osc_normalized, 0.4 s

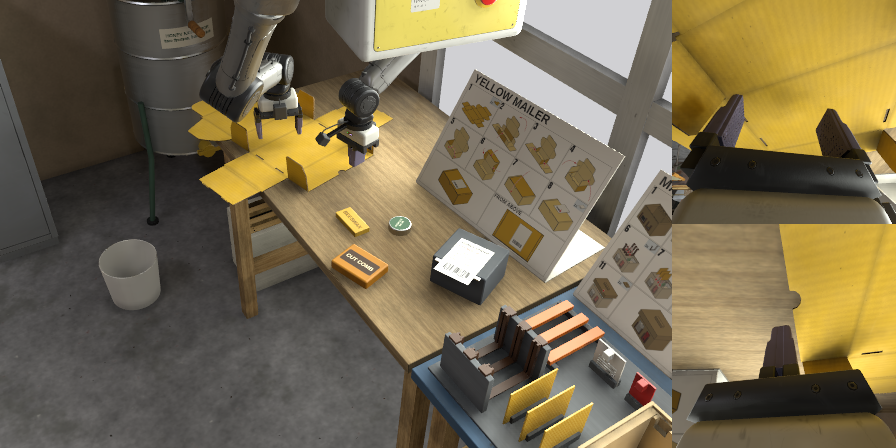R 293 -10 34, 0 0 -100, 92 38 0, 0. L 465 138 50, 0 0 -100, -13 -99 0, 90. Base. Camera -1039 558 1059, 71 -27 -65, -35 -93 1

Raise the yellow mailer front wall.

[0.005, -0.017, -0.057, 0.000, 0.000, 0.000, 1.00, 0.005, -0.003, -0.107, 0.000, 0.000, 0.000, -0.92, 0.000, 0.000, 0.000]
